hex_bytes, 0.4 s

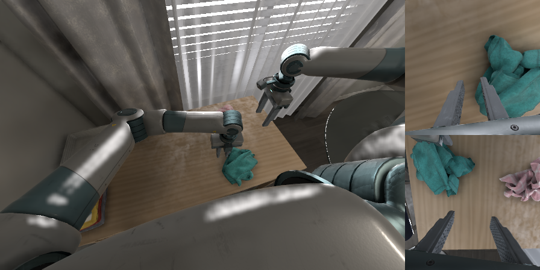R 275 481 405, 0 100 0, -13 0 99, 70. L 99 628 284, 0 100 0, 100 0 9, 32. Base. Head -17 57. Camera 1469, 0 84 54, 100 0 0

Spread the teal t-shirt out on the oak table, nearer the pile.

80080080080080080073180F7F58C67937FAB51BF1800800800800800
